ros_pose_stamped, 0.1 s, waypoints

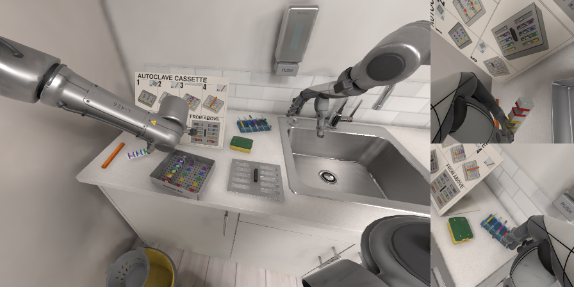R 454 -420 211, 0 0 -100, 100 0 0, 104, tips 9 -10 133, 25 112 135, 6 113 135, -11 113 131. L 629 71 87, -6 53 -85, -99 -13 -1, 0, tips 17 -39 133, 18 -61 135, 7 -49 68, -11 -46 60. Base. Head -18 41. Camera 135 -29 491, 72 -23 -65, -30 -95 0
right_pose: {position: {x: 0.4535, y: -0.4201, z: 0.2111}, orientation: {x: -0.706, y: -0.708, z: -0.001, w: 0.001}}
right_gripper: {position: 0.1037}
right_thumb: {thumb_x: 0.0088, thumb_y: -0.0100, thumb_z: 0.1331}
right_index: {index_x: 0.0249, index_y: 0.1123, index_z: 0.1349}
right_middle: {middle_x: 0.0065, middle_y: 0.1127, middle_z: 0.1353}
right_ring: {ring_x: -0.0114, ring_y: 0.1131, ring_z: 0.1313}
left_pose: {position: {x: 0.6293, y: 0.0709, z: 0.0873}, orientation: {x: -0.722, y: 0.634, z: 0.204, w: 0.187}}
left_gripper: {position: 0.0000}
left_thumb: {thumb_x: 0.0167, thumb_y: -0.0392, thumb_z: 0.1334}
left_index: {index_x: 0.0176, index_y: -0.0608, index_z: 0.1349}
left_middle: {middle_x: 0.0068, middle_y: -0.0486, middle_z: 0.0678}
left_ring: {ring_x: -0.0111, ring_y: -0.0465, ring_z: 0.0600}
base: {forward: 0.0000, left: 0.0000, turn_left: 0.000}
head: {pan: -0.309, tilt: 0.710}

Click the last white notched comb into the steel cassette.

right_pose: {position: {x: 0.4537, y: -0.4198, z: 0.2111}, orientation: {x: -0.708, y: -0.707, z: 0.001, w: 0.000}}
right_thumb: {thumb_x: 0.0088, thumb_y: -0.0099, thumb_z: 0.1331}
right_middle: {middle_x: 0.0065, middle_y: 0.1127, middle_z: 0.1354}
left_pose: {position: {x: 0.6082, y: 0.0498, z: 0.0862}, orientation: {x: -0.583, y: 0.764, z: 0.164, w: 0.223}}
left_thumb: {thumb_x: 0.0194, thumb_y: -0.0672, thumb_z: 0.1211}
left_index: {index_x: 0.0222, index_y: -0.0334, index_z: 0.1215}
left_middle: {middle_x: 0.0068, middle_y: -0.0483, middle_z: 0.0675}
left_ring: {ring_x: -0.0111, ring_y: -0.0454, ring_z: 0.0608}
base: {forward: 0.0003, left: 0.0001, turn_left: 0.001}
head: {pan: -0.293, tilt: 0.707}
